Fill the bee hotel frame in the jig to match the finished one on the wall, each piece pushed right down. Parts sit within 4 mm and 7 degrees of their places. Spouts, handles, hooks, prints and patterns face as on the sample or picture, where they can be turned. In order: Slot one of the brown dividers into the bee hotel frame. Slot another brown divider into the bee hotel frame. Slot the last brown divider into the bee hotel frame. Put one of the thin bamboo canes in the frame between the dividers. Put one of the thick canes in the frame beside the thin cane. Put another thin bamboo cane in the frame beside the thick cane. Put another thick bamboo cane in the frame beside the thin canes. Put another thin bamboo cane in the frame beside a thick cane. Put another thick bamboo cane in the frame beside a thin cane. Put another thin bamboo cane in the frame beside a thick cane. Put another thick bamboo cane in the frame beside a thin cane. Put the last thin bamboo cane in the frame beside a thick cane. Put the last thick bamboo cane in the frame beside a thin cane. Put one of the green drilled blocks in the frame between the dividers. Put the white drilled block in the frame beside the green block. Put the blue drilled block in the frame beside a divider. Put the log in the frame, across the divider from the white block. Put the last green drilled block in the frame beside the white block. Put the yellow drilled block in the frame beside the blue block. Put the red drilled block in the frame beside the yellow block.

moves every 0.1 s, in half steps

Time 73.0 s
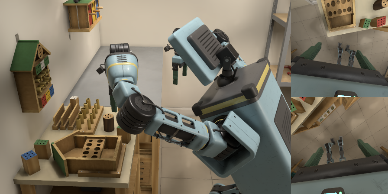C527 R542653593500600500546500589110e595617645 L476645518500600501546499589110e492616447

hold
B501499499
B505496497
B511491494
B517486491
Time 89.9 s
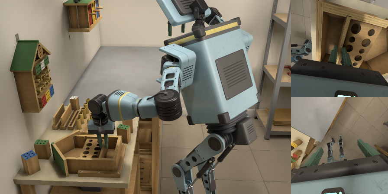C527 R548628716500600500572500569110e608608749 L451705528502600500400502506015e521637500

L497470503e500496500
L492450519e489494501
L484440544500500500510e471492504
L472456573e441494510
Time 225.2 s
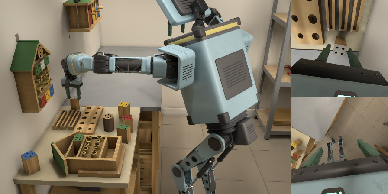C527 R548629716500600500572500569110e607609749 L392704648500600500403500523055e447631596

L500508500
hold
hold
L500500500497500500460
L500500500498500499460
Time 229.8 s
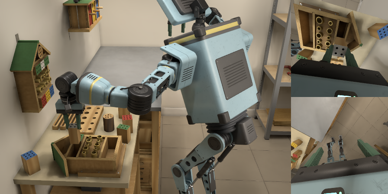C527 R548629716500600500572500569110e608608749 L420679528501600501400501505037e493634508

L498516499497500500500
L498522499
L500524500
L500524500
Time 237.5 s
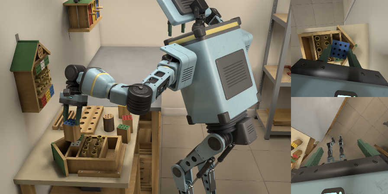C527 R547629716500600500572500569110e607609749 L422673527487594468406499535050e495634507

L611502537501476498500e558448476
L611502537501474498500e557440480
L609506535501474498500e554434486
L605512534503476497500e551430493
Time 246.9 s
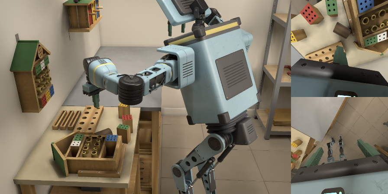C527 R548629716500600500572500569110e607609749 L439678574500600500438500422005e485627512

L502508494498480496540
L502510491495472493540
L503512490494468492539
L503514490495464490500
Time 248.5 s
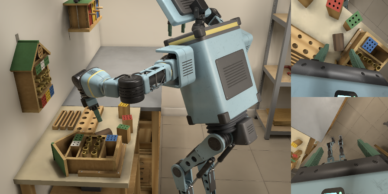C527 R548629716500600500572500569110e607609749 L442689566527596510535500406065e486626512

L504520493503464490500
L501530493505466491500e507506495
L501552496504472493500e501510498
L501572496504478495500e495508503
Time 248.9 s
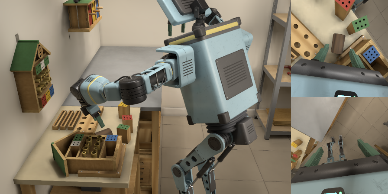C527 R548629716500600500572500569110e607609749 L443698565530593520556500417065e487626511

L503566497501488498500e495508503
L501544498e495504503
L500522500
hold
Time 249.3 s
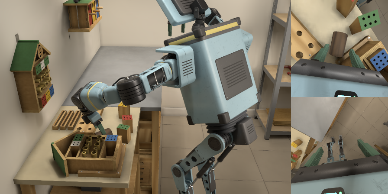C527 R548628716500600500572500569110e607609749 L443706565529593521559500419065e485627512

L500502500
L500502500
hold
hold
hold
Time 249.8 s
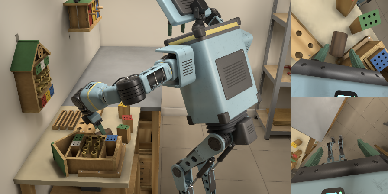C527 R548629716500600500572500569110e607609749 L443707565529593521559500419065e485627512

L500508503
L502518507
L505526510
L508530509
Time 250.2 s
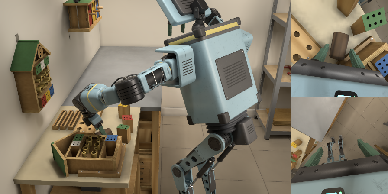C527 R548629716500600500572500569110e607609749 L443711566529593521559500419065e484628513

L506530508
L508524506
L507520504
L505516504
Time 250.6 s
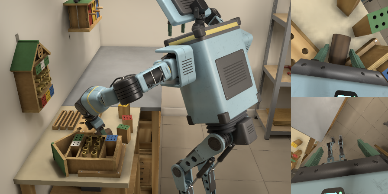C527 R548629716500600500572500569110e607609749 L445716568529593521559500419065e482628514

hold
hold
hold
L501500498500498500460
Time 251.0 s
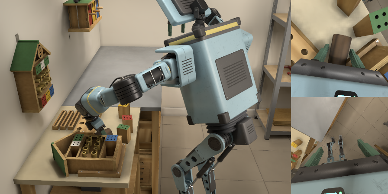C527 R548629716500600500572500569110e607609749 L445716568529593521559500419063e482628514

L500500500501498498460
L500500500501500498460
L500500500500502500490
L500494500500500500490
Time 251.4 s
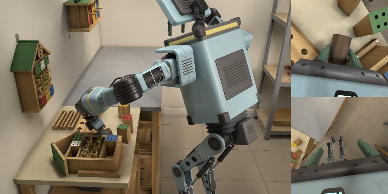C527 R548629716500600500572500569110e607609749 L445716568529593521559500419055e482628514

L500480500500500500490
L500454500
L499424502499500502500e524496484
L489414501494498508500e524496484
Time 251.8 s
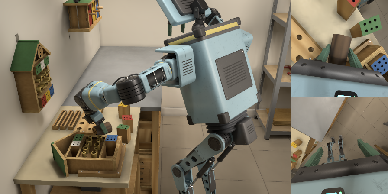C527 R548628716500600500572500569110e607609749 L445704568528594521559500419055e485627512

L474428499487498518500e516494490
L464454496481496526500e504494498
L460480495478496529500
L459492496478496531500
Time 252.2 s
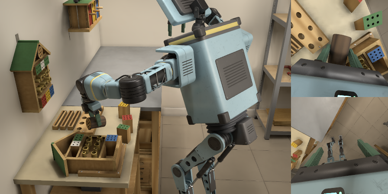C527 R548628716500600500572500569110e607609749 L437696567509599507561500421055e487626511

L460498497477496530500
L459496496477496530500
L459496496477496530500
L460494497477498530500
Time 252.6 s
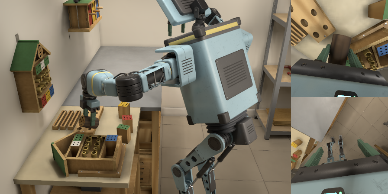C527 R548629716500600500572500569110e607609749 L428695566487599489564500423055e484625513

L460494495477498530500
L461494496475496529500
L461492496475496529500
L461490496475496529500
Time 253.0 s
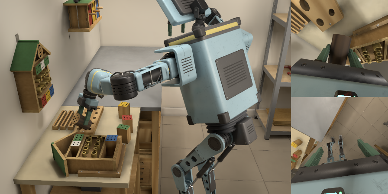C527 R548629716500600500572500569110e607609749 L421694565469591473566500425055e478625517

L461490496475496529500
L461490496475496529500
L461492496475496529500
L463490494474496528500
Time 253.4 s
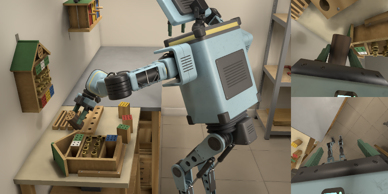C527 R548629716500600500572500569110e607609749 L411692563451574454569500427055e472627523

L464490496474496528500
L463488497474496528500
L464488499474496528500
L466498497474496528500
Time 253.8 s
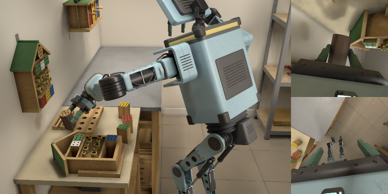C527 R548629716500600500572500569110e607609749 L403690562440552439571500430055e465632530

L466516497475498526500
L474544499479498522500
L487574500488498511500
L497580500495500503500
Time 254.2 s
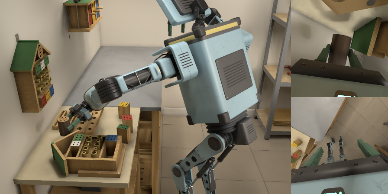C527 R547629716500600500572500569110e607609749 L398701562436536432572500431055e460639538

L500558500e489518522
L500532500e493506515
L500512500
L503506500
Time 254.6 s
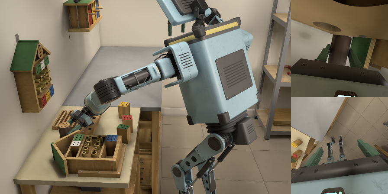C527 R548628716500600500572500569110e607609749 L398708562435536433572500431055e458642542

hold
hold
hold
L500508500
L502516501499500502500
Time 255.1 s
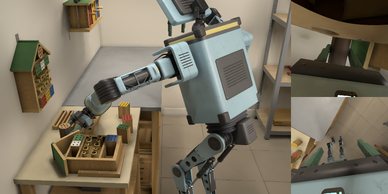C527 R548629716500600500572500569110e607609749 L399709562435536433572500431055e458643542

L502518501
L500514500
hold
hold
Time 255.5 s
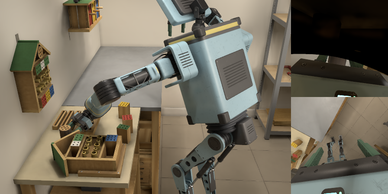C527 R547629716500600500572500569110e607609749 L399712562435535432572500431055e457644544

hold
L500502500
L500504500
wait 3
L500500500
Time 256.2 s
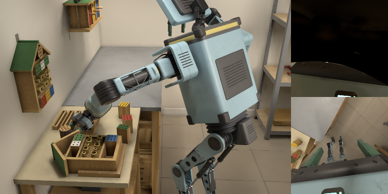C527 R548629716500600500572500569110e607609749 L399712562435535432572500431055e457645544

L500502500
hold
hold
L500500500
hold
hold
L500502500
L500504500
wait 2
L500502500
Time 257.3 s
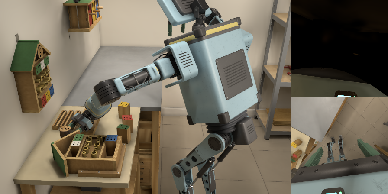C527 R548629716500600500572500569110e607609749 L399713562435535432572500431055e457645544

L500502500501500498516
hold
hold
hold
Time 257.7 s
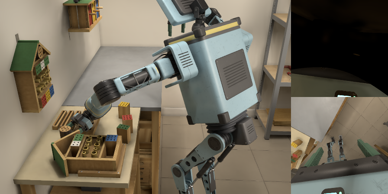C527 R548629716500600500572500569110e607609749 L399713562435536433572500431071e457645544

L500496500
L500486500
L500470500
L499444502
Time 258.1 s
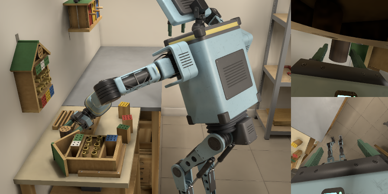C527 R547629716500600500572500569110e607609749 L399710562435536433572500431071e458643543

L499422502
L502414501504502495500
L504424501510504488500
L504452501517508480500
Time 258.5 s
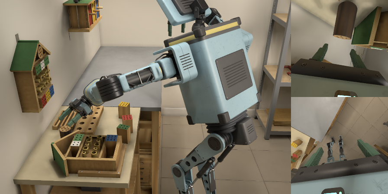C527 R548629716500600500572500569110e607609749 L399691562436543436570500429071e462636535

L505482504522510477500
L505498504524510475500
L506502505522510474500
L509502505521512473500
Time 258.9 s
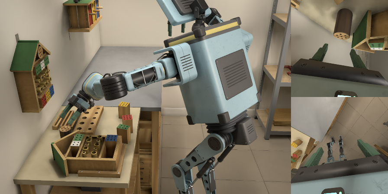C527 R548629716500600500572500569110e607609749 L400691563441562449565500424071e467630528

L508502506521512473500
L509502505521510473500
L509502505521510473500e518498479
L509500505519510472500
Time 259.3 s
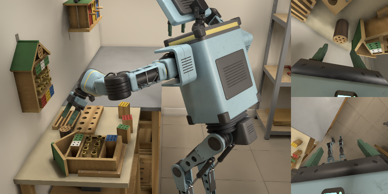C527 R548629716500600500572500569110e607609749 L403691565453582467557500418071e472628523

L510502506519512472500
L509506502519510472500
L506512502516510475500
L500520500510506482500
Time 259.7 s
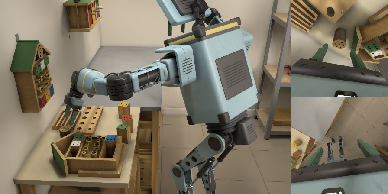C527 R548628716500600500572500569110e607609749 L404692566467592480551500414071e474628521

L495524496505504491500
L495518496
L498508499501500498500
hold
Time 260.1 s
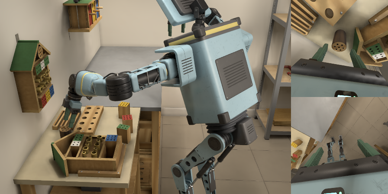C527 R548629716500600500572500569110e607609749 L403696565471594483550500413071e473628522

hold
hold
L497514500500498500500
L496528499
L494532498500498500500
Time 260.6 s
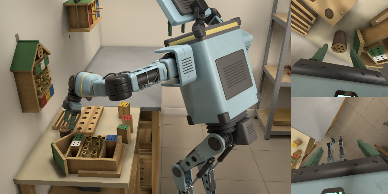C527 R548629716500600500572500569110e607609749 L403699565471594483551500414071e472628522

L494530495
L494526495
L494522495
hold
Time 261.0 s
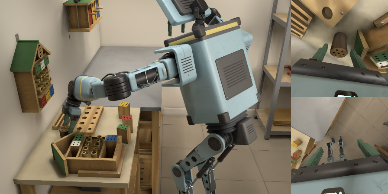C527 R548629716500600500572500569110e607609749 L402704564471594483551500414071e471629524

L498504499
hold
L500500500499500502460
L500500500499500502460
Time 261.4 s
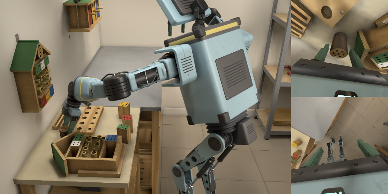C527 R548629716500600500572500569110e607609749 L401705564470594482551500414064e471629524

L502500501500500500460
L500500500500500500490
L500494500500500500490
L500482500500500500490
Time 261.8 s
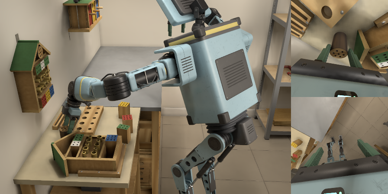C527 R547629716500600500572500569110e607609749 L401704564470594482551500414055e471629524

L500458500
L499434502
L500414500
L502404494
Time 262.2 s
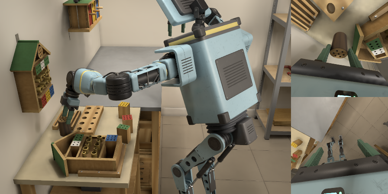C527 R548629716500600500572500569110e607609749 L402689564470594482551500414055e473627522

L506406481500504500500e523494480
L513420461500510500500e532498472
L517444441500518500500e549496461
L517474428501526498500
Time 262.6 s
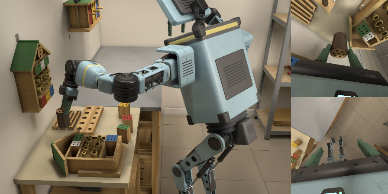C527 R547629716500600500572500569110e607609749 L404674554469594486542500409055e480626516

L514494422501532498500
L510500430500534500500
L508502436500534500500
L505500441500534500500
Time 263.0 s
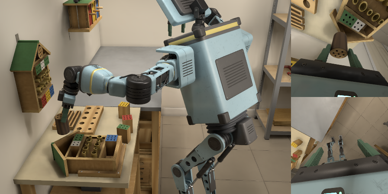C527 R548628716500600500572500569110e607609749 L407674541467594494521501402055e493624508

L504504443500534500500
L504514446500532500500e531512485
L505520457500526500500e522512490
L502524476500516500500
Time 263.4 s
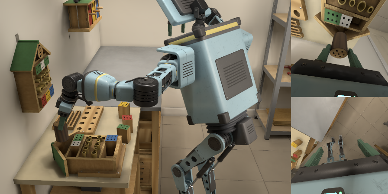C527 R548629716500600500572500569110e607609749 L408678529466594502497501400055e499625505

L502520489
L500510497
hold
L500500500500502500500
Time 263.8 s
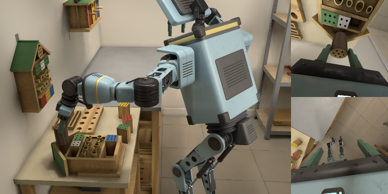C527 R548629716500600500572500569110e607609749 L408680529466594503496501400055e500626505

hold
hold
L500508503
L500516506500502500500
